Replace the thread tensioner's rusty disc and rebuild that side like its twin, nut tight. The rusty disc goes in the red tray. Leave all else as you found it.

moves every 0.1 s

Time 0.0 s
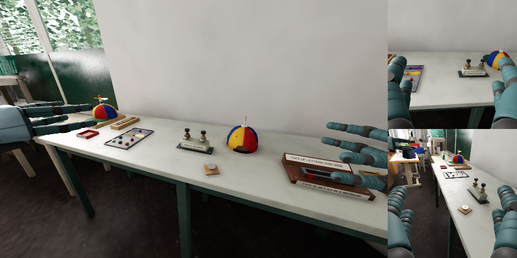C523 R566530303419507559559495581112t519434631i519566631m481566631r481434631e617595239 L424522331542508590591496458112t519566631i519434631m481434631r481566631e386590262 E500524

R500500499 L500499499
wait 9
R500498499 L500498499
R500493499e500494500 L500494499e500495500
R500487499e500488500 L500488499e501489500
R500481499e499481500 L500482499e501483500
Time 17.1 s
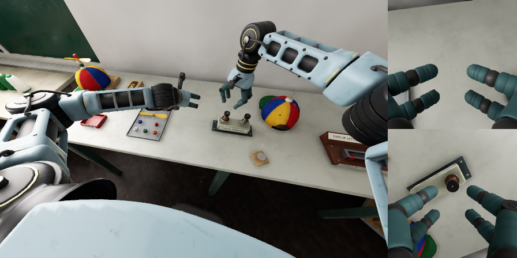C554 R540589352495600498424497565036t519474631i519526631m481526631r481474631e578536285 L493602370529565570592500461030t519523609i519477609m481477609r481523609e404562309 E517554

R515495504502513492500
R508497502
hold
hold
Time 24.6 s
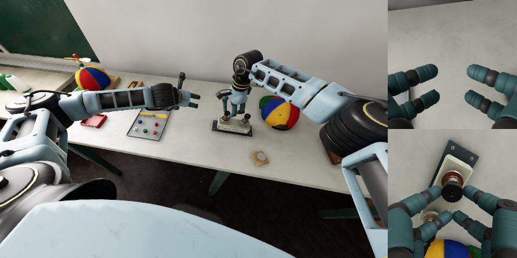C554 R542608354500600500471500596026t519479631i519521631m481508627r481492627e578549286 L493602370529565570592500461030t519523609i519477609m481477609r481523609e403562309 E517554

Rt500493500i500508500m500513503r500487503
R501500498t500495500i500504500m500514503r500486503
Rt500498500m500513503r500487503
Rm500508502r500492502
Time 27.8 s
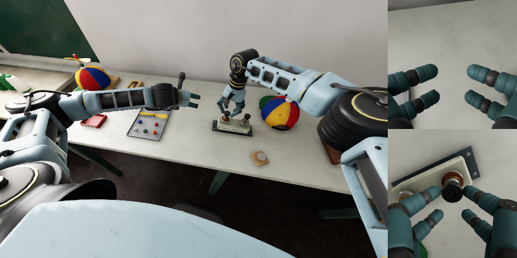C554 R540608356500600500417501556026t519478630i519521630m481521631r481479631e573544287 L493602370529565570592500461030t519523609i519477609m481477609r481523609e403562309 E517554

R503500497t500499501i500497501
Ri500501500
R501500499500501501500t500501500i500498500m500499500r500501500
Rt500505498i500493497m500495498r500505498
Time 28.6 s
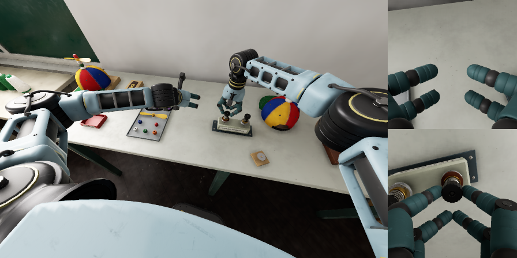C554 R539608357500600500404500529021t519481631i519519631m481507627r481493627e572544287 L493602370529565570592500461030t519523609i519477609m481477609r481523609e404562309 E517554

R489499499500426500500i500486495
R489499496500425500500
R490499493500424500500
R491499491501424500500
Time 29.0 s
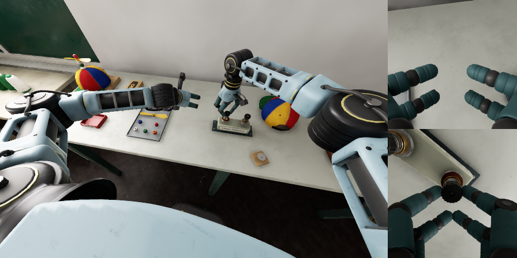C554 R535608356500600500417500444021t519481631i519518631m481507627r481493627e570546288 L493602370529565570592500461030t519523609i519477609m481477609r481523609e404562309 E517554

R493499489501424500500
R495498488500425500500
R497499487500425500500
R500499486500425500500
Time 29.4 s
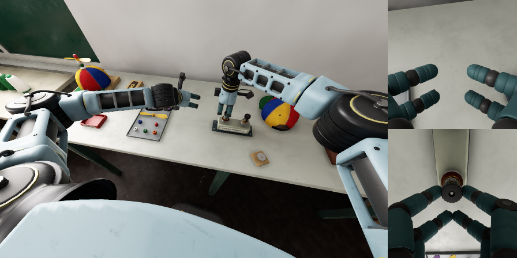C554 R533608352500600500491500400021t519481631i519518631m481507627r481493627e573546287 L493602370529565570592500461030t519523609i519477609m481477609r481523609e404562309 E517554

R502499486500424500500
R505499487500424500500
R507499489500424500500
R509499490500425500500
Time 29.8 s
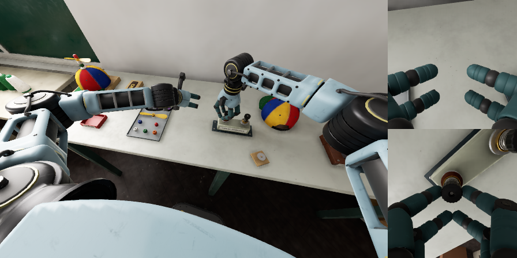C554 R534608349500600500572500431021t519481631i519518631m481507627r481493627e578546286 L493602370529565570592500461030t519523609i519477609m481477609r481523609e403562309 E517554

R510499492500425500500
R512499495500424500500
R512498497500424500500
R512498500500424500500
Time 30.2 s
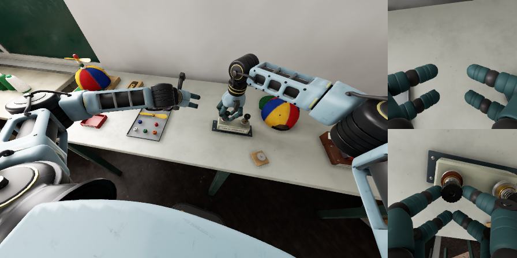C554 R538608348500600500600500502021t519481631i519518631m481507627r481493627e582547285 L493602370529565570592500461030t519523609i519477609m481477609r481523609e403562309 E517554

R511499502500424500500
R510499505500424500500
R509499507501424500500
R507499508500425500500
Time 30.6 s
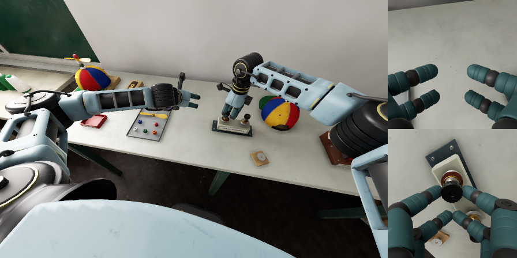C554 R541608350500600500552500585021t519481631i519518631m481507627r481493627e582548284 L493602370529565570592500461030t519523609i519477609m481477609r481523609e403562309 E517554

R504499509500425500500
R502499510500424500500
R500498508500437500500t500504499i500493498m500499500r500501500
R500498504501461500500t500499500i500499500m500499500r500499500
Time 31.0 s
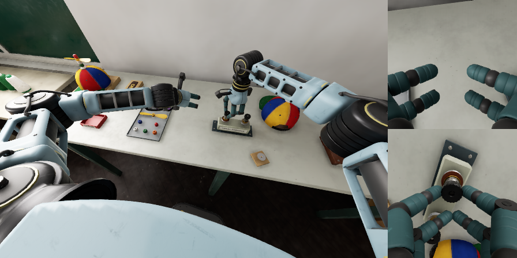C554 R542608353500600499474501597022t519481631i519519631m481507627r481493627e579549286 L493602370529565570592500461030t519523609i519477609m481477609r481523609e403562309 E517554

Rt500498500i500502500m500502500r500498500
Rt500496500i500504500m500505500r500496500
Rt500493500i500507500m500513502r500488502
Rt500496501m500514503r500486503
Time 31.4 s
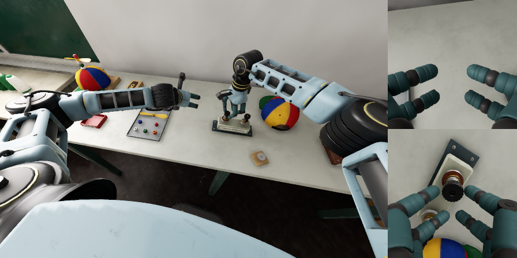C554 R542607354500600500466500594033t519475631i519524631m481514628r481486628e579549286 L493602370529565570592500461030t519523609i519477609m481477609r481523609e403562309 E517554

Ri500503500m500512503r500487503
Rm500508502
R500500498500504500500m500505501r500495501
R501500494500525500500
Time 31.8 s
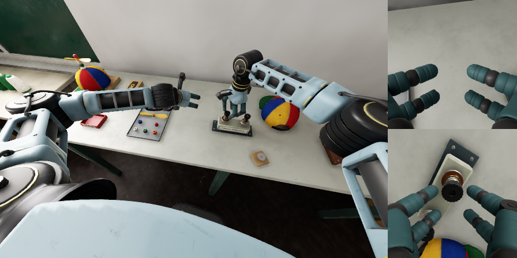C554 R542608354500600500469500595035t519475632i519526631m481524631r481476631e579549286 L493602370529565570592500461030t519523609i519477609m481477609r481523609e403562309 E517554

R501500490500548500500m500502500
R500499488500566500500t500499499e508496497
R498499487500573501500r500499500e508494497
R496499488500575501500
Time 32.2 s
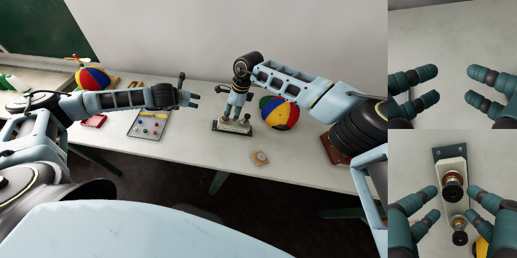C554 R542607350500600500542500591036t519474631i519526631m481525631r481475631e581547285 L493601370529565570592500461030t519523609i519477609m481477609r481523609e403561309 E517554

R494500489500576501500
R492500491500576500500
R490500493500576500500
R489499495500575500500
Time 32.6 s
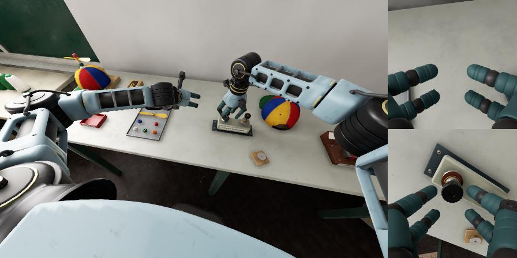C554 R539607348500600500597500524036t519474631i519526631m481526631r481474631e582545284 L493601370529565570592500461030t519523609i519477609m481477609r481523609e403561309 E517554

R488499498500575500500
R489499501500575501500
R489499503500576501500
R491499505500576500500
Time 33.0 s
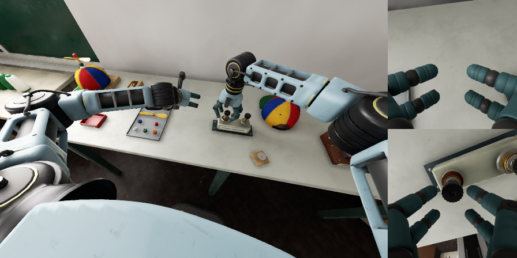C554 R535607349500600500580500440036t519474631i519526631m481526631r481474631e579545285 L493601370529565570592500461030t519523609i519477609m481477609r481523609e403561309 E517554

R493499507500576500500
R496500509500575500500
R497500510500575500500
R500500510500575500500
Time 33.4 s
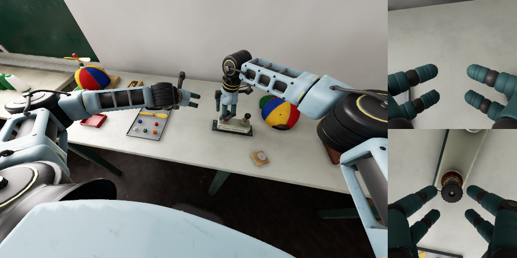C554 R533607352500600499504499400036t519474631i519526631m481526631r481474631e574545287 L493601370529565570592500461030t519523609i519477609m481477609r481523609e403561309 E517554

R503499510500576500500
R505499509501576500500
R508499508501576500500
R510499506500575500500
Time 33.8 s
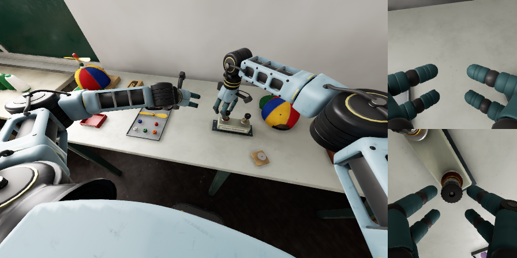C554 R534607356500600500424500434036t519474631i519526631m481526631r481474631e571545288 L493601370529565570592500461030t519523609i519477609m481477609r481523609e404561309 E517554

R511499505500575500500
R512499502500575500500
R513499499500575500500t500505500i500493499m500495500r500505500
R513499496500575500500t500511500i500489499m500490500r500511500
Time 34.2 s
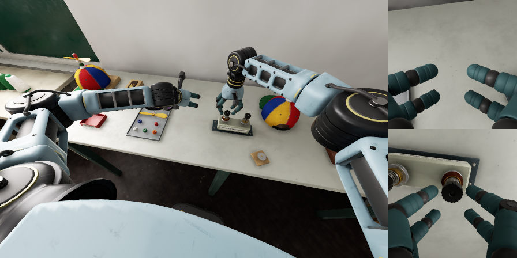C554 R538607357500600500401500517031t519476631i519523631m481524631r481476631e571545288 L493601370529565570592500461030t519523609i519477609m481477609r481523609e404561309 E517554

R511500494500571500500t500501500i500497499m500498500r500502500
R508500495500551500500t500503499i500493498m500493498r500507498
R505499496500528500500t500504498i500489497m500491497r500509497
R502499498t500507498i500487496m500489496r500511496
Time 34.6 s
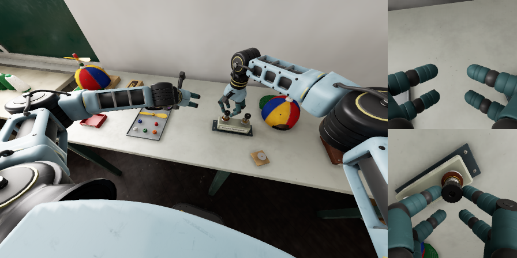C554 R541607356500600500425500567022t519480630i519519630m481515629r481485629e574544287 L493601370529565570592500461030t519523609i519477609m481477609r481523609e404561309 E517554

Rt500507498i500487496m500490497r500509497
Rt500508498i500487496r500506498
R501499498500495500500
R498499500500475500500
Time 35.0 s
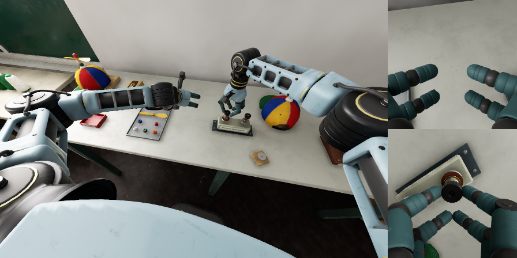C554 R541607356500600500425500567021t519481630i519518631m481508627r481492627e574544287 L493601370529565570592500461030t519523609i519477609m481477609r481523609e404561309 E517554

R494499502500451500500
R491499502500434500500
R489499500501427500500
R489499498501425500500e492500502
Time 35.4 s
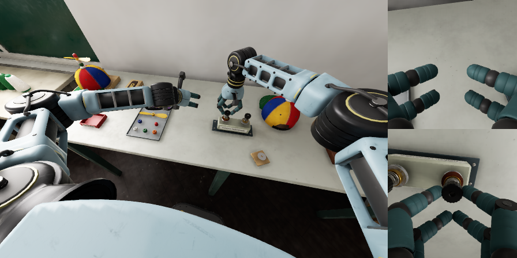C554 R537607357500600500400500496021t519481630i519519631m481507627r481492627e571545288 L493601370529565570592500461030t519523609i519477609m481477609r481523609e404561309 E517554

R489499495500424500500
R490499493500424500500
R491499490500424500500
R494499489500425500500
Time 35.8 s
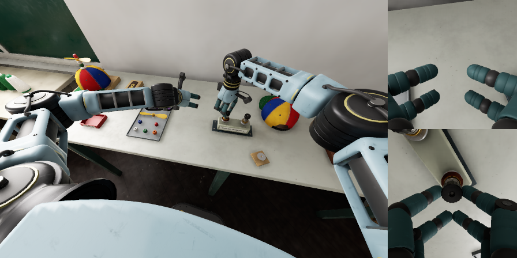C554 R534607355500600500440500420021t519481630i519518631m481507627r481492627e571545288 L493602370529565570592500461030t519523609i519477609m481477609r481523609e404562309 E517554

R496499487500425500500
R498499487500425500500
R501499486500424500500
R503499487500424500500
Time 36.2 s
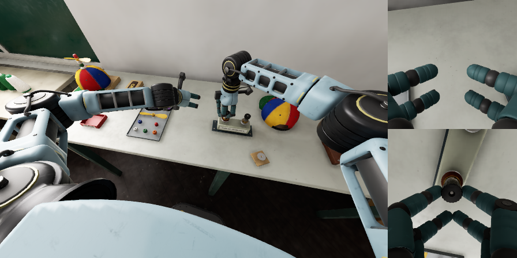C554 R533607351500600500525500403021t519481630i519518631m481507627r481492627e574545287 L493602370529565570592500461030t519523609i519477609m481477609r481523609e403562309 E517554

R506499488500424500500
R508499489500425500500
R510499491500425500500
R511499493500425500500
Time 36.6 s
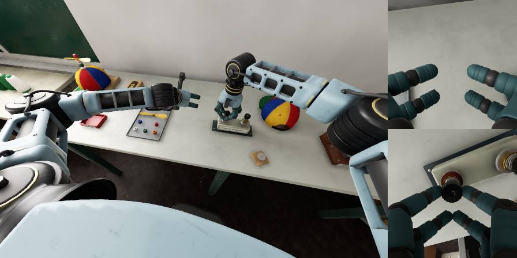C554 R536607348500600500591500458021t519481630i519518631m481507627r481492627e580546285 L493602370529565570592500461030t519523609i519477609m481477609r481523609e403562309 E517554

R512499496500424500500
R512499498500424500500
R512499501500424500500
R511499503500424500500
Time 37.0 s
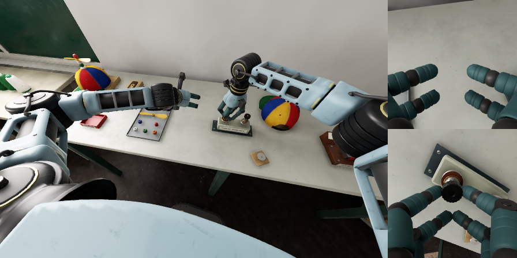C554 R540607348500600500590500545021t519481630i519518631m481507627r481492627e582547284 L493602370529565570592500461030t519523609i519477609m481477609r481523609e403562309 E517554

R510499506500424500500
R508499507500424500500
R506499509500425500500
R503499509501425500500
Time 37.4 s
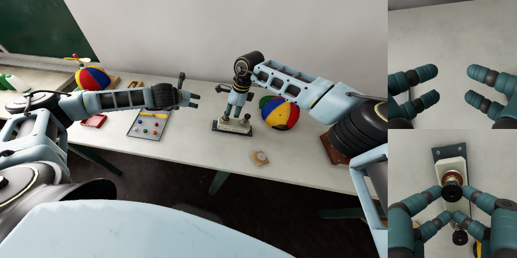C554 R542607351500600499522501598021t519481630i519518631m481507627r481492627e582548285 L493602370529565570592500461030t519523609i519477609m481477609r481523609e403562309 E517554

R501499509501428500500t500505499i500490497
R500499506501449500500t500502500i500496499
R500499502500473500500t500499500i500501500m500501500r500499500
Rt500497500i500503500m500503501r500497501
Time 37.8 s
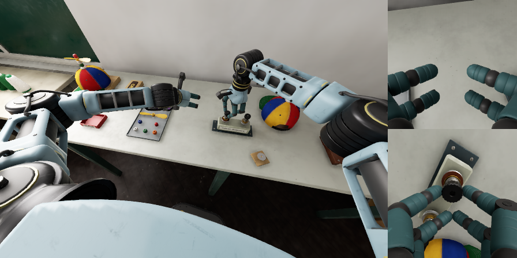C554 R542607354500600500467500594024t519480631i519520631m481508627r481492627e579548286 L493602370529565570592500461030t519523609i519477609m481477609r481523609e404562309 E517554

Rt500495500i500505500m500506501r500494501
Rt500493500i500506499m500513502r500487502
Rt500496500i500505500m500514503r500487503
Ri500502500m500512503r500489503
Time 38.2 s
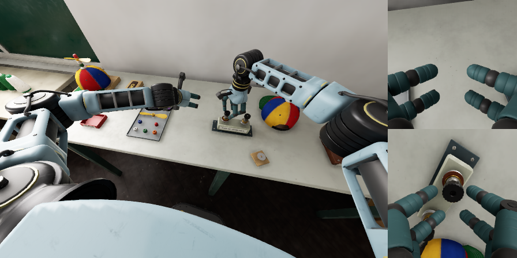C554 R542607354500600500467500594035t519474631i519526631m481520629r481480629e578548286 L493602370529565570592500461030t519523609i519477609m481477609r481523609e403562309 E517554

Rr500493502
R501499497500513500500m500504501r500495501
R502499493500537500500
R501500489500559500500m500502500
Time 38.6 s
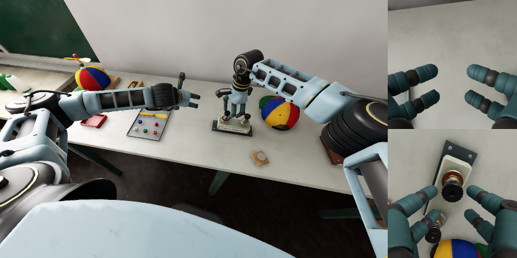C554 R542607353500600500490500599035t519474631i519526631m481525631r481475631e579548286 L493602370529565570592500461030t519523609i519477609m481477609r481523609e403562309 E517554

R499500487500570500500e509496497
R497500487500574500500e507493497
R495499488500575500500e504495499
R492500490500576500500e501496499
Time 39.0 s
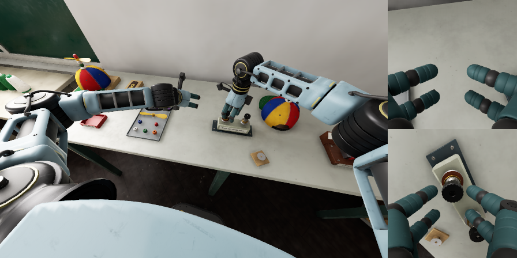C554 R541607349500600500561500579035t519474631i519526631m481526631r481474631e582547285 L493602370529565570592500461030t519523609i519477609m481477609r481523609e403562309 E517554

R490499492500576500500e498497500
R490500495500576500500e495498501
R489499497500575500500
R489499499500575500500
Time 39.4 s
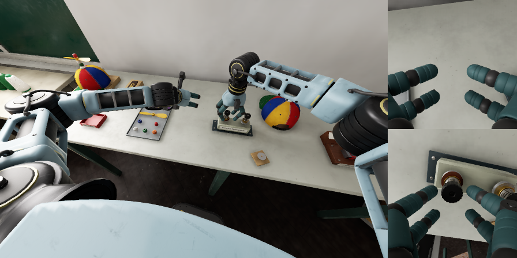C554 R537607348500600500600500492035t519474631i519526631m481526631r481474631e581545285 L493601370529565570592500461030t519523609i519477609m481477609r481523609e403561309 E517554

R489499502500575500500
R490499504500576500500
R492499507500576500500
R494499508500576500500
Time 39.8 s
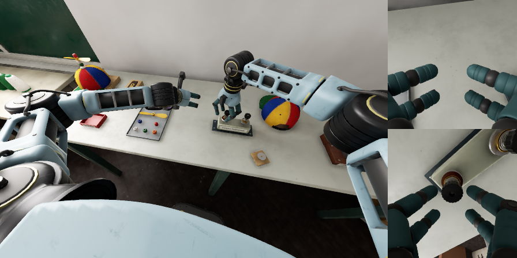C554 R534606350500600499556499417035t519474631i519526631m481526631r481474631e577544286 L493601370529565570592500461030t519523609i519477609m481477609r481523609e403561309 E517554

R496500509501575500500
R499500510501575500500
R501499510501575500500
R504499510500576500500
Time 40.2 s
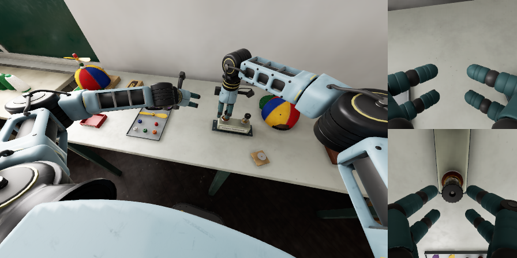C554 R533607354500600500471500404035t519474631i519526631m481526631r481474631e572545287 L493601370529565570592500461030t519523609i519477609m481477609r481523609e403561309 E517554

R506499509500576500500
R509500507500575500500
R511499505501575500500
R512499503501575500500
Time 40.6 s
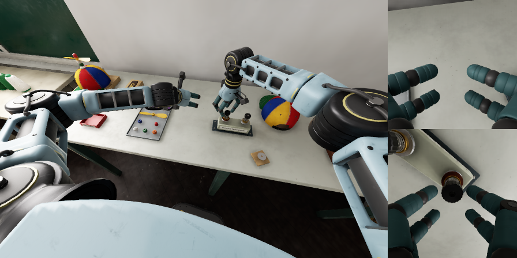C554 R536607357500600500407500462035t519474631i519526631m481526631r481474631e570545288 L493601370529565570592500461030t519523609i519477609m481477609r481523609e404561309 E517554

R513499501500576500500
R513500498500576500500t499511500i500489500m500489500r500511500
R512500495500575500500t499502500i500495499m500496499r500504499
R509499494500562500500t500503500i500496500m500497500r500503500
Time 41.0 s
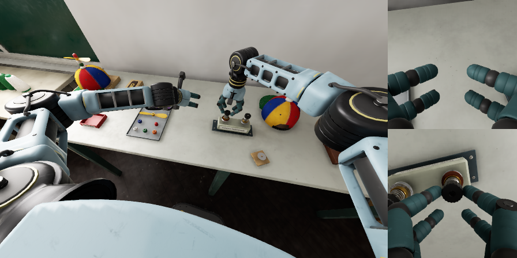C554 R540607356500600500412500548025t518479631i519520631m481521631r481480631e572544287 L493601370529565570592500461030t519523609i519477609m481477609r481523609e403561309 E517554

R506499495500539500500m500496500r500504500
Rt500499500i500501500r500503500
Rr500504500
Rt500501500i500498500m500499500r500501500
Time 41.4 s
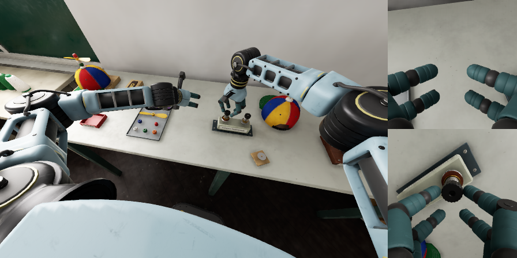C554 R541607356500600499426501568027t519478631i519521631m481517631r481483631e574543287 L493601370529565570592500461030t519523609i519477609m481477609r481523609e403561309 E517554

Rt500505499i500493498m500496498r500505498
R499499499501487500500t500508498i500488497m500491497r500509497
R496499501501463500500t500508498i500486496m500489496r500511496
R492499502500441500500
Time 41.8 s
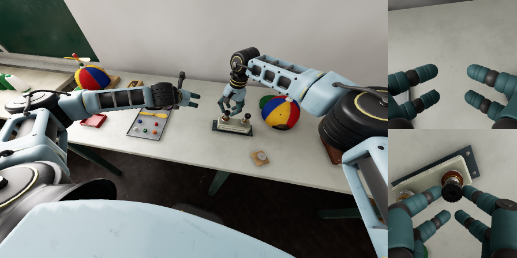C554 R540607356500600500412500548021t519481630i519519631m481509628r481491628e573543287 L493601370529565570592500461030t519523609i519477609m481477609r481523609e403561309 E517554

R490499501500429500500t500508498i500486495m500494498r500506498
R489499499500425500500
R489499496500425500500
R490499494500424500500
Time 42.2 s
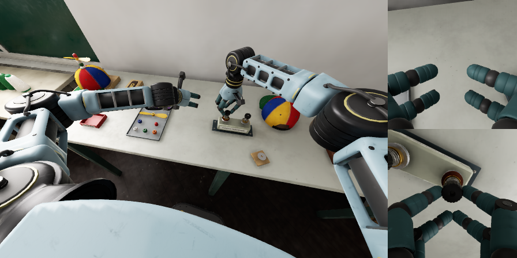C554 R536607356500600500407500464021t519481630i519519631m481507627r481493627e570545288 L493601370529565570592500461030t519523609i519477609m481477609r481523609e404561309 E517554

R491499491500424500500
R493499489500424500500
R495499488500425500500
R497499487500425500500
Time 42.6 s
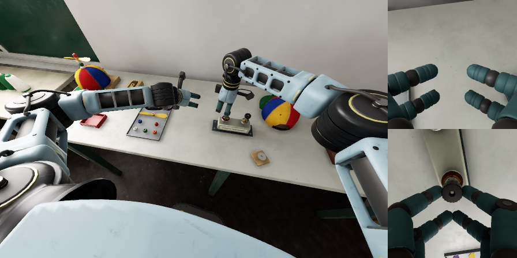C554 R533607354500600500469500405021t519481631i519519631m481507627r481493627e572545287 L493601370529565570592500461030t519523609i519477609m481477609r481523609e404561309 E517554

R500499486500425500500e511496497
R503499486500424500500e513498497
R505499487500424500500e513497496
R507499489500424500500e513501496
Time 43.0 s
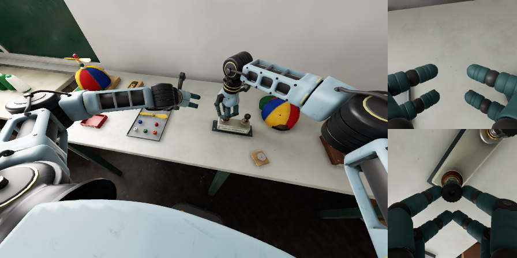C554 R534607350500600500555500417021t519481631i519518631m481507627r481493627e577545286 L493602370530565570592500461030t519523609i519477609m481477609r481523609e404561309 E517554

R510499490500425500500
R511499492500425500500
R512499495500425500500
R513499498500424500500
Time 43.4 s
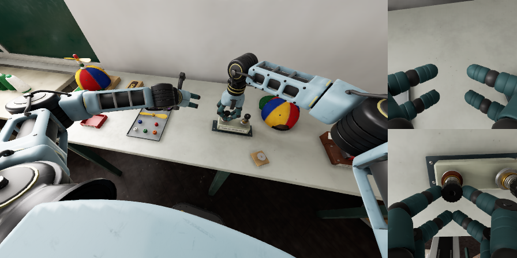C554 R537607348500600500599500490021t519481631i519518631m481507627r481493627e581546285 L493602370529565570592500461030t519523609i519477609m481477609r481523609e403562309 E517554

R513499500500424500500
R512499503500424500500
R511499505500425500500
R509499507500425500500
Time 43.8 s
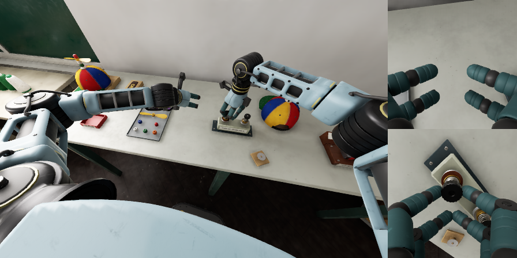C554 R541607349500600500570500571021t519481631i519518631m481507627r481493627e583547284 L493602370529565570592500461030t519523609i519477609m481477609r481523609e403562309 E517554

R507499509501424500500
R504499510501424500500
R502499510501424500500
R500499508500438499500t500504499i500493498m500499500r500501500
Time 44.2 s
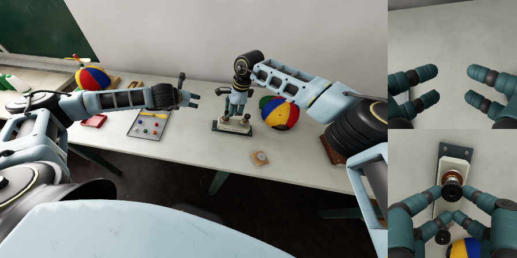C554 R542607353500600500489500599021t519481631i519518631m481507627r481493627e580548285 L493602370529565570592500461030t519523609i519477609m481477609r481523609e403562309 E517554

R500499504500461499500t500499500i500499500m500500499r500499500
Rt500498500i500502500m500502500r500498500
Rt500496500i500504500m500504500r500496500
Rt500493500i500507500m500512502r500488502
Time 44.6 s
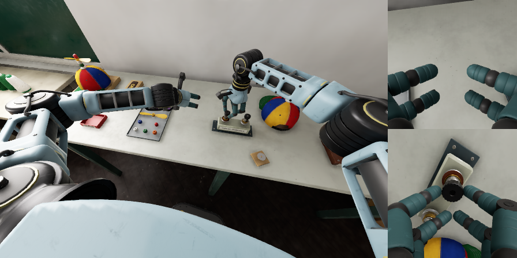C554 R542607354501600500466501594028t519478631i519522631m481510627r481491627e578548286 L493602370529565570592500461030t519523609i519477609m481477609r481523609e403562309 E517554

Rt500495500i500507500m500514503r500486503
Ri500503500m500513503r500487503
Rm500509502r500491502
R500499498500504501500
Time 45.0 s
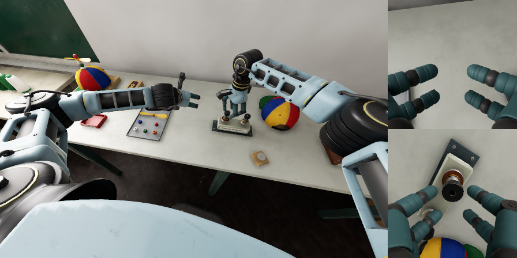C554 R542607354501600500467500594036t519474631i519526631m481523631r481477631e578548286 L493602370529565570592500461030t519523609i519477609m481477609r481523609e403562309 E517554

R501499495500525501500m500503501
R501499491500549500500r500498500
R500500488500566500500
R498500487500573500500m500501500
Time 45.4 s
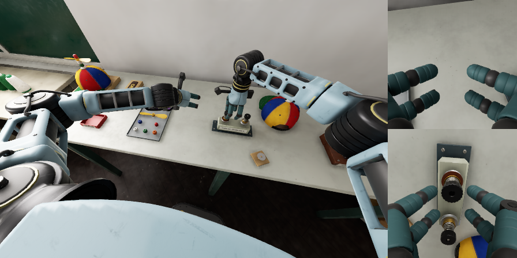C554 R542607351500600500521500598036t519474631i519526631m481526631r481474631e580548285 L493602370529565570592500461030t519523609i519477609m481477609r481523609e403562309 E517554

R496500487500575500500
R494499489500576500500e504493497
R492499491500576500500e500495500
R490499493500576500500e497496501
